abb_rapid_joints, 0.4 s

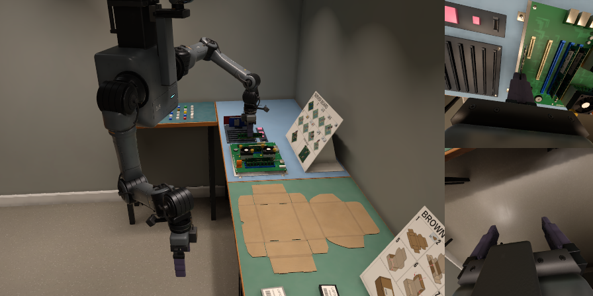R joints -3 -5 39 121 -5 -116 -48, 313 -447 99, 0 0 -100, 24 -97 0, 94. L joints 77 92 -108 104 -60 -7 -60, 299 551 76, 0 0 -100, 34 -94 0, 2. Torso joints 496. Base. Camera 673 -1230 897, -25 86 -45, 96 28 -1
T_ROB_R: MoveAbsJ [-2.8,-5.1,38.6,121.1,-5.3,-115.6,-48.0], vmax, fine, tool0;
T_ROB_R: g_MoveTo 94.0;
T_ROB_L: MoveAbsJ [77.4,92.0,-107.9,103.5,-60.0,-6.6,-60.2], vmax, fine, tool0;
T_ROB_L: g_MoveTo 2.0;
Set_torso [496.4];
Set_base [0.0,0.0,0.0];

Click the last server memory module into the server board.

T_ROB_R: MoveAbsJ [-2.9,-5.1,38.7,121.2,-5.3,-115.6,-48.0], vmax, fine, tool0;
T_ROB_L: MoveAbsJ [76.4,83.6,-106.0,106.5,-61.8,-9.6,-49.2], vmax, fine, tool0;
T_ROB_L: g_MoveTo 0.0;
Set_base [0.1,0.0,0.0];
